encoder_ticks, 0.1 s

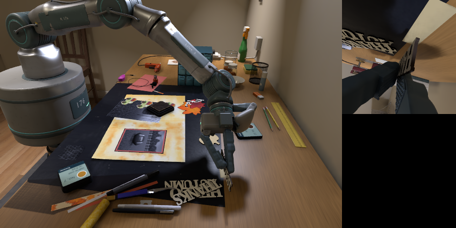R joints 13 73 56 -72 55 117, 758 -373 798, 10 -83 -55, 99 12 1, 2. Torso joints 126. Camera 673 -793 1196, -12 85 -51, 99 14 0
2201,2873,2682,1227,2674,3380,2,126

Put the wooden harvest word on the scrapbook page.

2201,2872,2685,1225,2673,3382,0,126
